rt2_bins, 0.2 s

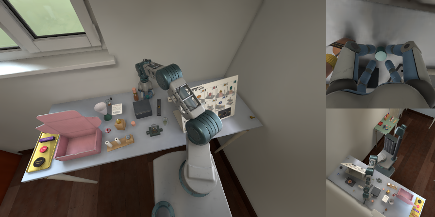R 666 222 837, -1 0 -100, -50 -87 1, 42, tips 0 -30 157, 30 0 157, 0 30 158, -31 0 157. Base. Head -6 54. Camera 12 156 1555, 58 -6 -81, -10 -100 0

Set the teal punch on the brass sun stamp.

0 128 128 122 128 128 128 189 128 128 128 128 128 128 128 128 128 128 128 128 128 128 128 128 128
